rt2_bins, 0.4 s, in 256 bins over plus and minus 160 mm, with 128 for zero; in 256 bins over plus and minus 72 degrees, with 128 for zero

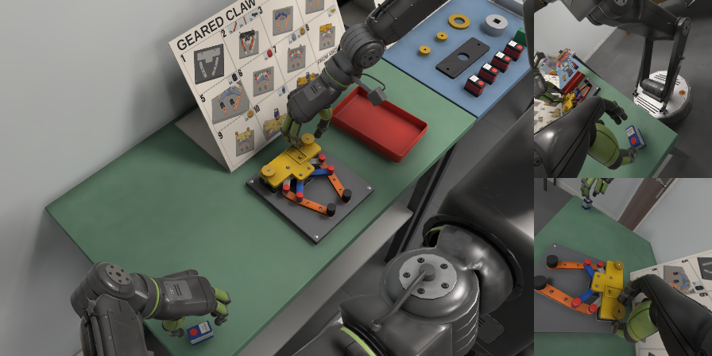R 451 -57 65, 0 -1 -100, 38 93 -1, 32, tips 15 23 124, 23 70 125, 6 70 125, -10 41 66, -21 39 60. L 307 364 61, -2 0 -100, 35 94 0, 50, tips 15 -14 124, 24 -79 125, 6 -79 125, -10 -40 66, -21 -39 60. Base. Camera 16 492 915, 40 -40 -82, -70 -71 0

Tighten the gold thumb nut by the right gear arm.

0 127 128 128 128 128 165 170 128 128 128 128 128 128 128 128 128 128 128 128 128 128 128 128 128 128 128 128 128 121 128 128 128 128 128 128 128 128 128 128 128 128 128 128 128 128 128 128
